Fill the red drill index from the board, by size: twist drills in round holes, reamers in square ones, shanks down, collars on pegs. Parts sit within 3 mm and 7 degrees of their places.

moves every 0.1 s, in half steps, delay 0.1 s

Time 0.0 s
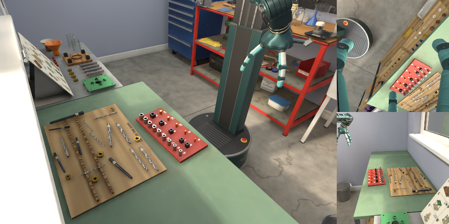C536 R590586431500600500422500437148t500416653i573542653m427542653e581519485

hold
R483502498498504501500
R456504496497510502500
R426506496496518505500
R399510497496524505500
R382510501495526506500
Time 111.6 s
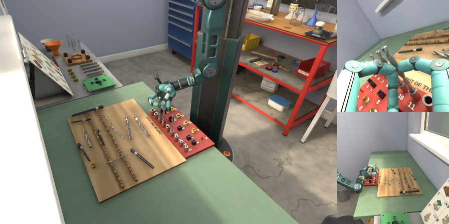C536 R494636444485502401450586509005t500493636i516509637m494503637e553622512

Rt500511491i481489486m516491485
Rt500512490i480488485m517490483
R500500500t500513489i479488484m518490482 B500500500
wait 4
R499502498t500508492i482490487m513492486
Rt500498497i491495494m501499494
Rt500487501i500500499m490506499
R500504500t500485502i501501500m487507500
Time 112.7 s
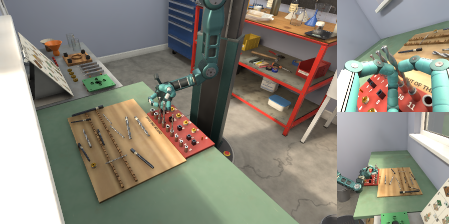C536 R494636444485502401450586509006t500493636i516509637m494504636e553622512

Rt500486502m488507500
R500500500t500495500i502501501m493504501
Rt500500499m498501500
Rt500502499m501499500
Rt500502500m502499500
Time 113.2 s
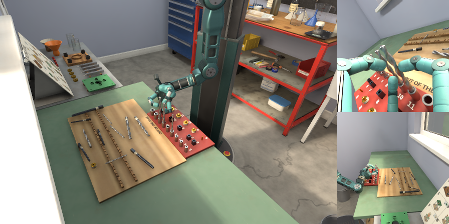C536 R494636444485502401450586509027t500478637i517510637m481511636e553622512

hold
hold
hold
hold
hold
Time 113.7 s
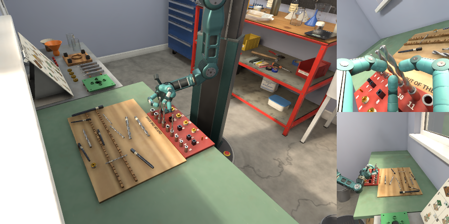C536 R494636444485502401450586509024t500480637i517510637m482510636e553622512

R495494525500502500500
R486486555501504497500
R469480579500508494500
R453478595501514489500
R439476604500520485500
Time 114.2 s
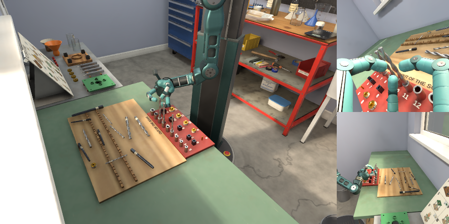C536 R491634454482503402452587511024t500480637i517510637m483510636e553622511

R433476593501520485500
R441494540520494483500
R455518477541464483500
R469536424559444487500
R482542392571436492500
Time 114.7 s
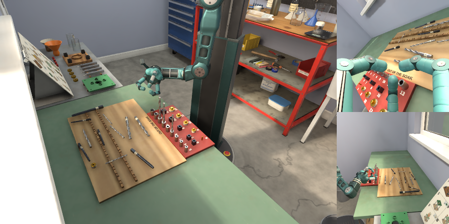C536 R476632468485520403464590524024t500480637i517510637m483510636e541622512

R489536375580436502500
R495524367581442512500
R502504363578450521500
R507488359572458527500
R518474360562468535500
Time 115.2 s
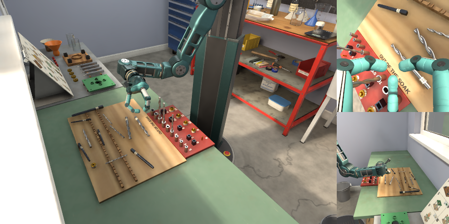C536 R475641438527578443440559553024t500480637i517510637m483510636e511614500

R530468364552476538500
R544470381541480537500
R550480402534482535500
R541506443525484526500
R527526481517488513500
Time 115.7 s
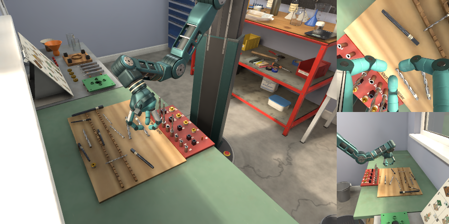C536 R483636406506599490416510553024t500480637i518510637m483510636e507600468

R513524500508494506500
R503510503503498501500
hold
R500500500
hold
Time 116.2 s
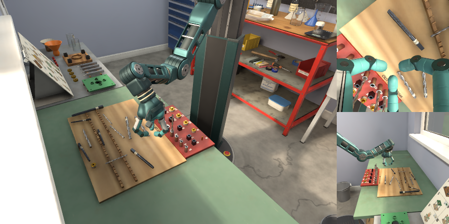C536 R486640404499600499413500549024t500480637i517510637m483510636e510599464

hold
B498500496
B492500485
B484500470
R499498504 B476501457
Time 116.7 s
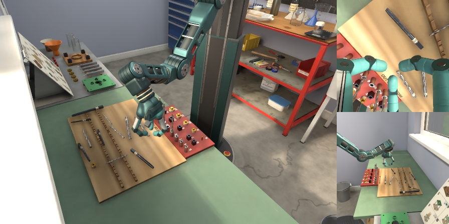C536 R484640406500600499414500551024t500480637i517510637m483510636e509599466

R500496506 B470501447
R500496506 B465502439
R501498502 B462502432
B461502428
R500500500 B461502428
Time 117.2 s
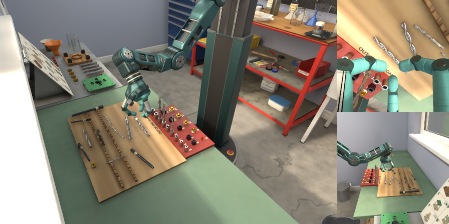C536 R470640438499600499426500568024t500480637i517510637m483510636e507599490

B462502430
B466502437
B472501447
B479501460
R500502494 B486501474
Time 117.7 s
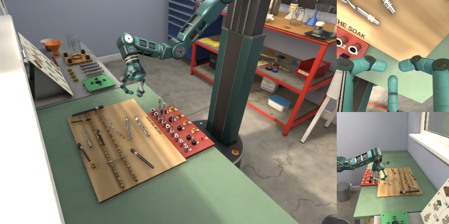C536 R463639477499600499445500583024t500480637i517510637m483510636e511599518

B494500486
R500502494 B507500488
B522500474
R494504497 B536499453
R489506501 B545498438
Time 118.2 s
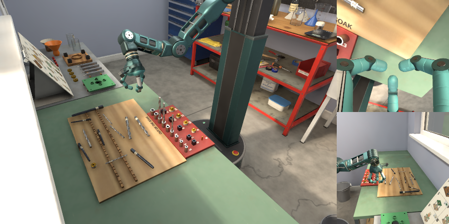C536 R459639484498600499451500587024t500480637i517510637m483510636e509599523

B549497433
R498502503 B547497438
B539498450
B526499467
hold
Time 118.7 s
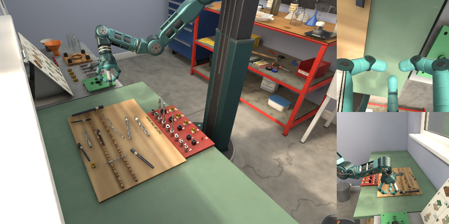C536 R423640504499600499470500595024t500480637i518510637m483510636e482599531

R508496497
R508494497
hold
hold
hold
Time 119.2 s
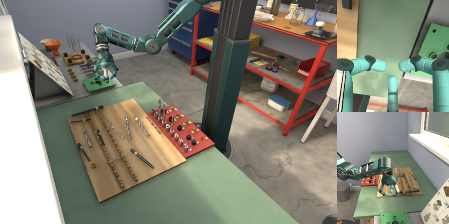C536 R421639506499600499473500596024t500480637i517510637m483510636e480599532

hold
hold
R505498496
R509500473500494500500
R516502448500486500500
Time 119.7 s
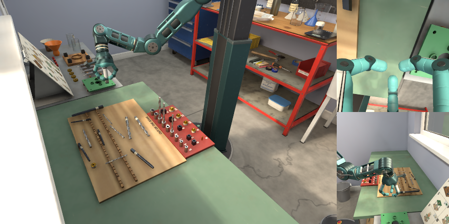C536 R421639506499600500472500596024t500480637i517510637m483510636e480599531

R529504418500478500500
R542504398500474500500
R552504387500470500500
R559502387500470500500
R567504389501470498500
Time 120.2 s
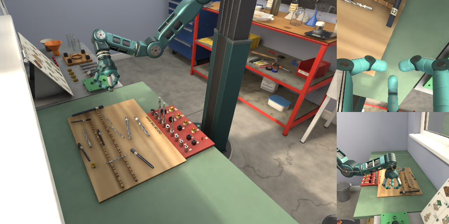C536 R430640484499600500454500589024t500480637i517510637m483510636e482599520

R574504392501468498500
R581504398498468499500
R586506401498468499500
R592508406498468499500
R596508412500470500500
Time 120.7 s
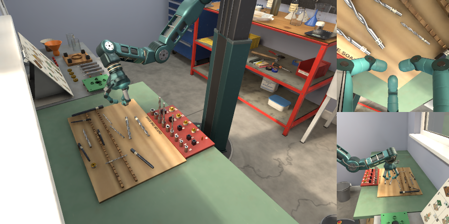C536 R450642455499600500430500572024t500480637i517510637m483510636e490599505

R593510427500472500500
R584510438501474498500
R566512456499480497500
R545512470498488499500
R524510485498494499500
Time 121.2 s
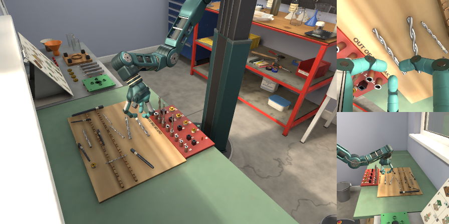C536 R473644437500600501415499552024t500480637i517510637m483510636e500599495

hold
R500500500
R499500502500500500500
R499504502t500497500i502501500m498501501
R498522504
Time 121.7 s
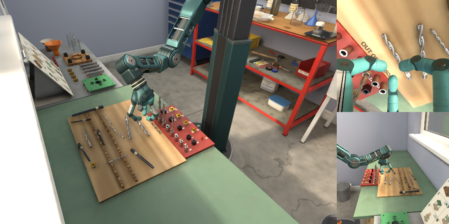C536 R476646435500600500413500550024t500480637i518510637m483510636e502600494

R497544505m498501500
R498552504
R499546502
R499538502
R499530502
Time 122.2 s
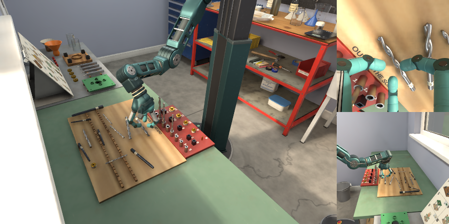C536 R476656435500600500413500550029t500477637i519511637m481511636e502601495

R500522500
R500514500
R500506500
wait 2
Rt500506500i495497500m504498500
hold
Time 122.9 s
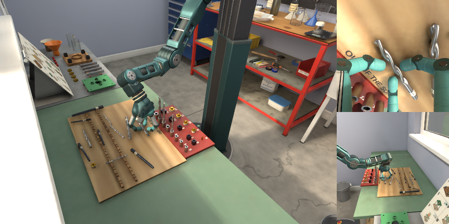C536 R475661436500600500413500550029t500477637i519511637m481511636e502601495

Rm504498500
Rt500504500i495497500m504498500
Rt500504500i495497500m504498500
Rt500504500i499500499m504498500
Rt500505500m505497500
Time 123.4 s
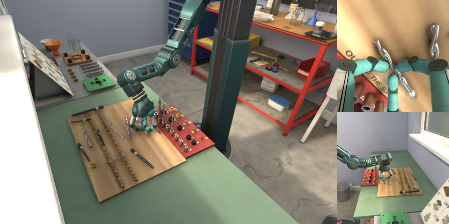C536 R476661436500600500413500550016t500484637i514508638m485508637e502601495

Rt500505499
Rt500505499m505497499
Rt500505499m505497499
Rt500505499i499499499m505497499
Rt500505499m505497499
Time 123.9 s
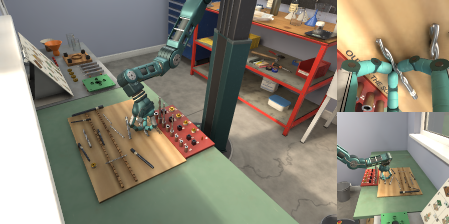C536 R476661436500600500413500550011t500490637i516509637m490506637e502601495

Rt500501499m501499499
Rt500503497i493496496m505497496
hold
Rt500504497
Rm505497496
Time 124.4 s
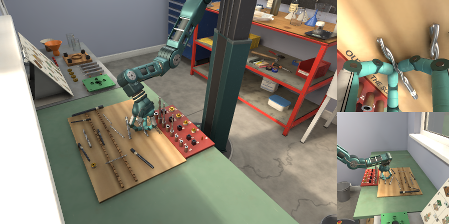C536 R476661436500600500413500550008t500492637i517510637m492504637e502601495

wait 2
R497474489497504501500
R492444476493506501500
R490414463485508499500
R495394457479508498500
R506382454467508494500
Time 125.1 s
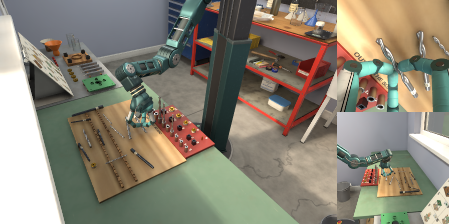C536 R474650431500600494415503553008t500492637i517510637m492504637e501600494

R522380453453504491500
R547394462432498487500
R570406474414494484500
R579422501402500480500
R574430527397512477500
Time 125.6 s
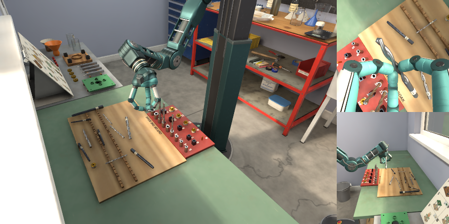C536 R483621419508584446418536544008t500492637i517510637m492504637e504606502

R552434564399530477500
R525434590409546475500
R498446612426556473500
R481472619444558473500
R475526595464548479500
